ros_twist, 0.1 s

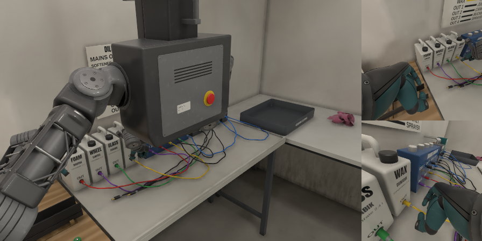R 443 -111 84, 38 13 -91, 17 -98 -7, 10, tips 17 29 106, 17 65 108, 6 43 73, -10 40 65. L 300 274 248, -20 -41 -89, -98 8 18, 11, tips 17 -29 106, 17 -66 108, 7 -43 74, -10 -40 66. Base. Camera -588 515 789, 68 -62 -39, -69 -73 -3

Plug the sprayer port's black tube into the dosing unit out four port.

right_twist: {linear: {x: -0.075, y: 0.082, z: 0.006}, angular: {x: -0.17, y: -0.04, z: 0.62}}
right_gripper: {position: 0.010}
right_thumb: {thumb_x: 0.000, thumb_y: 0.000, thumb_z: 0.000}
right_index: {index_x: 0.000, index_y: 0.000, index_z: 0.000}
right_middle: {middle_x: 0.000, middle_y: 0.000, middle_z: 0.000}
right_ring: {ring_x: 0.000, ring_y: 0.000, ring_z: 0.000}
left_twist: {linear: {x: 0.000, y: 0.000, z: 0.000}, angular: {x: 0.00, y: 0.00, z: 0.00}}
left_gripper: {position: 0.011}
left_thumb: {thumb_x: 0.000, thumb_y: 0.000, thumb_z: 0.000}
left_index: {index_x: 0.000, index_y: 0.000, index_z: 0.000}
left_middle: {middle_x: 0.000, middle_y: 0.000, middle_z: 0.000}
left_ring: {ring_x: 0.000, ring_y: 0.000, ring_z: 0.000}
cmd_vel: {linear: {x: 0.000, y: 0.000}, angular: {z: 0.00}}
